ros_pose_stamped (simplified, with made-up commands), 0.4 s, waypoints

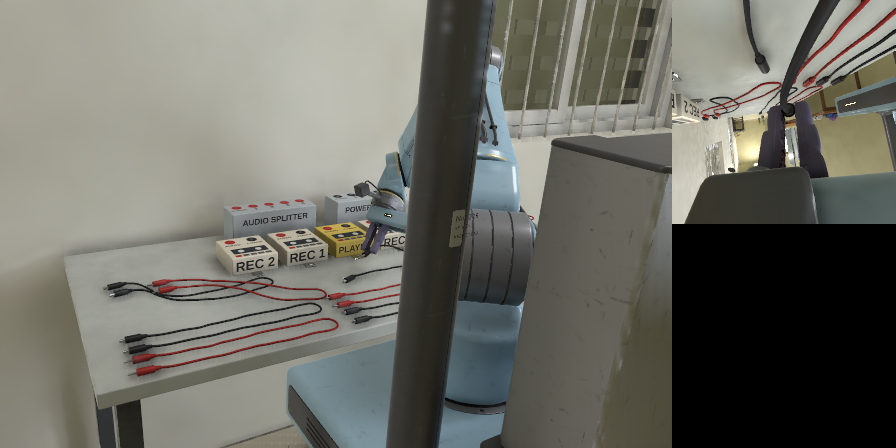R 517 -130 76, -31 60 -74, -89 -45 0, 10. Base. Camera -417 491 519, 82 -47 -33, -48 -87 5
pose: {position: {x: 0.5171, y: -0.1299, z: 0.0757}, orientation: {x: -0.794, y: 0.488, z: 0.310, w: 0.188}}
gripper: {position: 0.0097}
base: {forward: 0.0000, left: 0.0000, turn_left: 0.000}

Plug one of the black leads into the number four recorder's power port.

pose: {position: {x: 0.5743, y: -0.1876, z: 0.1445}, orientation: {x: -0.903, y: 0.401, z: 0.143, w: 0.066}}
gripper: {position: 0.0000}
